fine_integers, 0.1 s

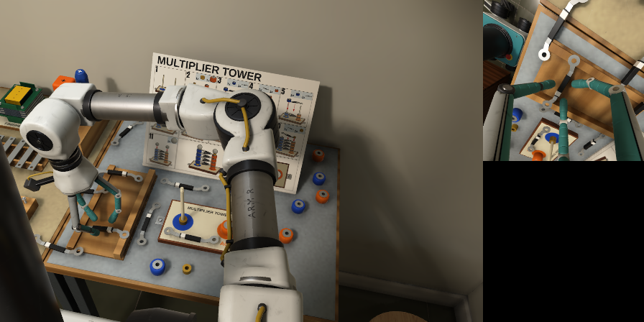R 413 178 43, 0 -15 -99, 100 0 0, 34, tips 0 -24 200, 20 12 200, -20 12 200. Base. Camera -75 -163 870, 67 5 -74, 17 -98 9
41277,17752,4333,21380,21446,-1677,3422,0,-2382,19986,2013,1181,19972,-2020,1178,19973,0,0,0

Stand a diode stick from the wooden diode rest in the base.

41305,17473,2853,21358,21418,-1669,2364,0,-1782,19986,1513,881,19972,-1520,878,19973,-1,9,-1
